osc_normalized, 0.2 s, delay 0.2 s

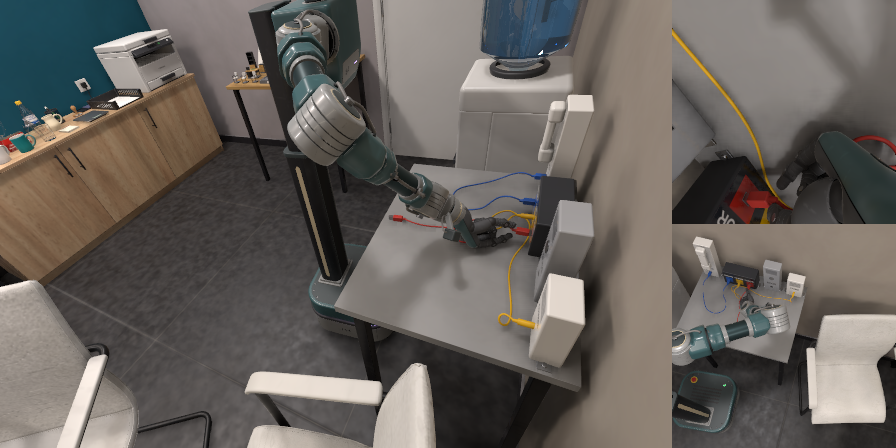R 553 -245 38, 92 38 -8, -8 -2 -100, 7, tips 14 31 124, 16 63 125, 7 43 70, -10 40 63, -22 40 56. Base. Camera 473 -906 624, -38 67 -64, 92 36 -17

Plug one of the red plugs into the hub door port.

[0.004, 0.005, 0.006, 0.000, 0.000, 0.000, 0.85, 0.006, -0.003, 0.006, 0.000, 0.000, 0.000, 0.000, 0.004, 0.009, 0.000, 0.001, 0.008, 0.001, -0.003, 0.012, 0.000, 0.000, 0.000]
